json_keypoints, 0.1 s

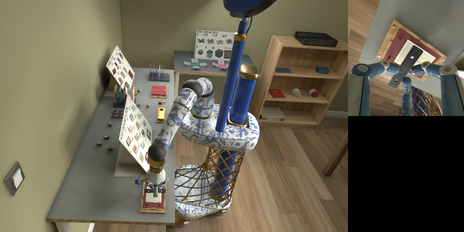R 217 559 80, 0 -2 -100, 22 -98 2, 22, tips 0 -21 133, 15 10 132, -14 10 132. Base. Camera 67 1292 1060, 10 -80 -59, -98 -17 7
{"arm": {"points": [216.4, 560.8, 199.7, 212.1, 579.4, 79.3, 221.3, 538.5, 80.0], "thumb": [0.0, -21.4, 132.9], "index": [15.2, 10.2, 132.1], "middle": [-14.0, 9.8, 132.0]}, "base": [0.0, 0.0, 0.000]}

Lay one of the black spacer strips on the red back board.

{"arm": {"points": [213.1, 576.9, 189.3, 209.4, 588.4, 69.2, 214.3, 562.1, 69.5], "thumb": [0.0, -16.8, 130.2], "index": [15.2, 8.7, 131.8], "middle": [-13.1, 7.1, 131.0]}}
